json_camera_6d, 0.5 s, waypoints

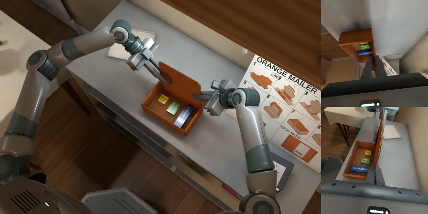R 139 -43 1239, -51 -7 86, 57 -78 27, 2. L 20 -113 1281, 64 63 44, 57 -77 27, 13. Base. Camera 1263, -9 -39 -92
{"right": {"position": [0.139, -0.043, 1.239], "rotation": [-0.646, -0.627, -0.437, 0.568, -0.776, 0.274], "gripper": 0.002}, "left": {"position": [0.020, -0.113, 1.281], "rotation": [-0.514, -0.078, 0.854, 0.572, -0.773, 0.274], "gripper": 0.013}, "base": [0.000, 0.000, 0.000]}

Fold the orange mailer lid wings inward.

{"right": {"position": [0.139, -0.042, 1.239], "rotation": [-0.649, -0.623, -0.436, 0.564, -0.779, 0.273], "gripper": 0.042}, "left": {"position": [0.019, -0.113, 1.281], "rotation": [-0.511, -0.073, 0.856, 0.565, -0.779, 0.271], "gripper": 0.000}, "base": [0.000, 0.000, 0.000]}
